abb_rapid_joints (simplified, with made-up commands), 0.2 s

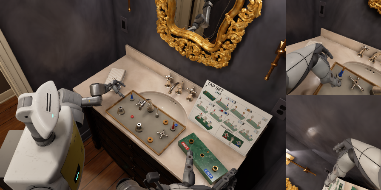R joints 60 33 -2 139 36 -100 121, 583 -145 688, 50 85 -13, 86 -51 -3, 104, tips 9 -10 133, 25 112 135, 7 113 135, -11 113 131. L joints -47 29 23 118 -3 -37 117, 255 682 107, 73 2 -68, 3 -100 0, 56, tips 10 0 134, 16 -98 136, 6 -47 81, -10 -43 71. Torso joints 920. Base. Camera 402 -435 1288, -1 67 -74, 100 0 -1
T_ROB_R: MoveAbsJ [59.9,32.7,-2.2,138.6,35.9,-100.3,121.4], v10, fine, tool0;
T_ROB_R: g_MoveTo 103.7;
T_ROB_R: Set_thumb [8.8,-10.0,133.1];
T_ROB_R: Set_index [24.9,112.3,134.9];
T_ROB_R: Set_middle [6.5,112.7,135.3];
T_ROB_R: Set_ring [-11.4,113.1,131.3];
T_ROB_L: MoveAbsJ [-46.8,29.0,22.8,118.0,-2.8,-37.0,116.5], v10, fine, tool0;
T_ROB_L: g_MoveTo 55.8;
T_ROB_L: Set_thumb [10.3,-0.4,134.3];
T_ROB_L: Set_index [16.5,-98.0,135.7];
T_ROB_L: Set_middle [6.4,-46.7,80.6];
T_ROB_L: Set_ring [-10.4,-43.0,71.3];
Set_torso [920.3];
Set_base [0.0,0.0,0.0];

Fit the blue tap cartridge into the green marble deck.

T_ROB_L: MoveAbsJ [-45.8,27.6,22.3,116.3,-3.9,-35.7,115.9], v80, fine, tool0;
T_ROB_L: g_MoveTo 44.2;
T_ROB_L: Set_thumb [12.3,-9.4,134.3];
T_ROB_L: Set_index [16.5,-89.0,135.7];
T_ROB_L: Set_middle [6.4,-46.7,80.5];
T_ROB_L: Set_ring [-10.4,-43.0,71.2];
